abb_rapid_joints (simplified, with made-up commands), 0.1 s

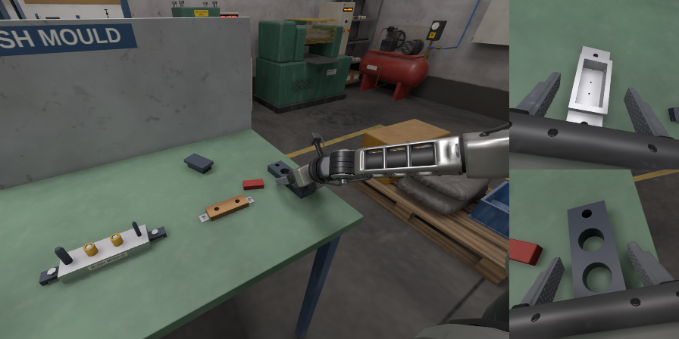R joints 87 78 -115 100 -144 22 60, 530 -416 901, 76 4 -64, 5 -100 0, 84. L joints 13 46 -1 107 -135 64 6, 538 361 952, 76 -11 -64, -14 -99 0, 84. Torso joints 428. Base. Camera 116 -44 1317, 70 -41 -58, -50 -86 0
T_ROB_R: MoveAbsJ [87.2,77.8,-115.1,100.2,-144.5,21.7,60.5], v10, fine, tool0;
T_ROB_R: g_MoveTo 84.0;
T_ROB_L: MoveAbsJ [12.8,45.8,-1.0,107.1,-134.8,63.6,6.0], v10, fine, tool0;
T_ROB_L: g_MoveTo 84.0;
Set_torso [427.6];
Set_base [0.0,0.0,0.0];

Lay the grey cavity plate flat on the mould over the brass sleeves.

T_ROB_R: MoveAbsJ [86.9,77.6,-114.9,99.9,-144.8,21.6,60.9], v30, fine, tool0;
Set_base [-0.1,0.1,0.0];
